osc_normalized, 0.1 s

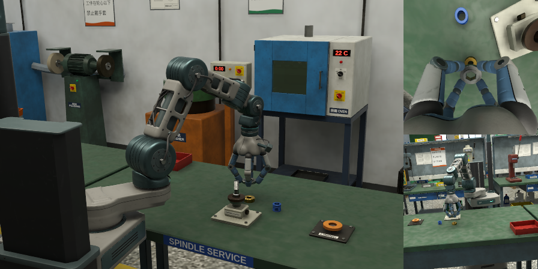R 528 -305 83, 0 0 -100, -21 98 0, 43, tips 0 -31 157, 31 0 157, 0 32 157, -31 0 157. Base. Camera -1013 -762 678, 89 37 -26, 37 -93 -2

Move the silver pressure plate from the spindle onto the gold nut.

[0.000, 0.001, -0.073, 0.000, 0.000, 0.000, 0.65, 0.000, 0.000, 0.000, 0.000, 0.000, 0.000, 0.000, 0.000, 0.000, 0.000, 0.000, 0.000, 0.000, 0.000, 0.000]
